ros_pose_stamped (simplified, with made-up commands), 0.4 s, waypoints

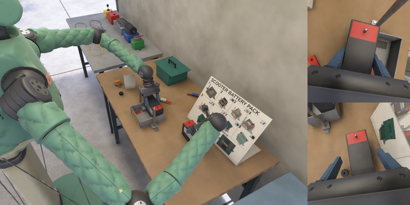R 785 -355 118, 0 61 -79, 100 0 0, 92. L 680 -45 82, 0 -46 -89, -100 0 0, 65. Base. Camera 223 -990 1018, 33 68 -66, 90 -44 -1
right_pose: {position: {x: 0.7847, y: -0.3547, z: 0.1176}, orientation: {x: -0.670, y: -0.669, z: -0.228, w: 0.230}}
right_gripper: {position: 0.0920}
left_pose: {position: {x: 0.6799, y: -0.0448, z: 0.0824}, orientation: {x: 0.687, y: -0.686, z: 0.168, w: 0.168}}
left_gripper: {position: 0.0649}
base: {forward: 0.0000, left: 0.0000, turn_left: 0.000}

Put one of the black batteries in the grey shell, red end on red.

right_pose: {position: {x: 0.7852, y: -0.3426, z: 0.0822}, orientation: {x: -0.669, y: -0.669, z: -0.228, w: 0.229}}
left_pose: {position: {x: 0.6799, y: -0.0438, z: 0.0880}, orientation: {x: 0.687, y: -0.686, z: 0.169, w: 0.168}}
left_gripper: {position: 0.0548}
base: {forward: 0.0000, left: -0.0001, turn_left: 0.000}
